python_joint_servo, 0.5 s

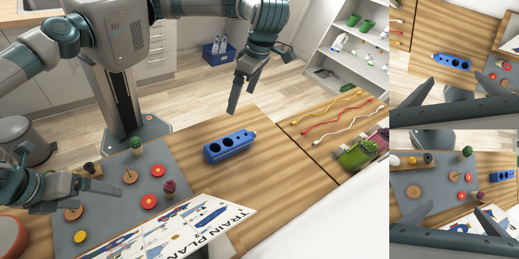R joints 60 79 -46 96 -74 88 -120, 544 -506 959, 17 40 -90, 65 64 41, 128. L joints 105 5 -85 61 -80 103 -123, 694 -14 1079, 0 0 -100, 0 -100 0, 128. Torso joints 634. Base. Camera 844 -518 1506, -34 54 -77, 79 60 7
right.servo_j([1.039, 1.379, -0.806, 1.671, -1.289, 1.538, -2.100])
right.gripper.move(0.128)
left.servo_j([1.827, 0.092, -1.480, 1.061, -1.401, 1.791, -2.142])
left.gripper.move(0.128)
torso.move(0.634)
base.move(0.000, 0.000, 0.000)

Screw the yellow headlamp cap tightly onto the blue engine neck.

right.servo_j([1.190, 1.344, -0.923, 1.626, -1.558, 1.777, -2.380])
